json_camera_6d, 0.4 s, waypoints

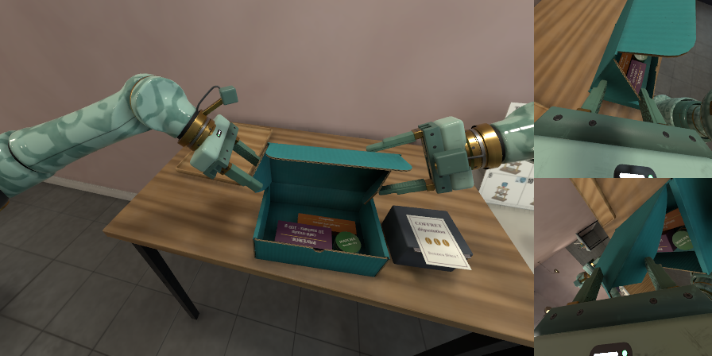R 209 -16 396, -84 22 50, 38 90 23, 74. L -21 -10 426, 73 52 45, -7 71 -70, 55. Base. Head 14 42. Camera 455, 0 -74 -67
{"right": {"position": [0.209, -0.016, 0.396], "rotation": [0.400, -0.378, 0.835, 0.376, 0.898, 0.227], "gripper": 0.074}, "left": {"position": [-0.021, -0.010, 0.426], "rotation": [0.683, -0.479, -0.551, -0.068, 0.710, -0.701], "gripper": 0.055}, "base": [0.000, 0.000, 0.000], "head": [0.245, 0.735]}

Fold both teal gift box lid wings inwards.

{"right": {"position": [0.205, -0.015, 0.390], "rotation": [0.402, -0.512, 0.759, 0.399, 0.844, 0.358], "gripper": 0.081}, "left": {"position": [-0.023, -0.010, 0.426], "rotation": [0.683, -0.475, -0.555, -0.076, 0.709, -0.701], "gripper": 0.055}, "base": [0.000, 0.000, 0.000], "head": [0.246, 0.736]}
